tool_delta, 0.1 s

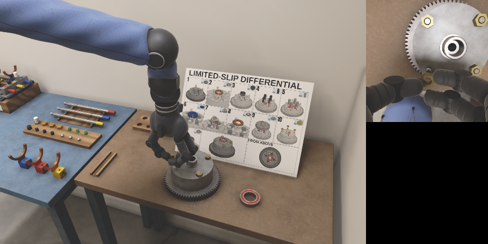R -66 611 682, 0 100 1, 89 1 -45, 6, tips 0 -17 159, 15 16 160, -15 7 159. Base. Camera 1524, -3 57 82, 100 6 0

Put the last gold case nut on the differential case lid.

R501501500500500499494t500502499i500495498m500500500 B500500500
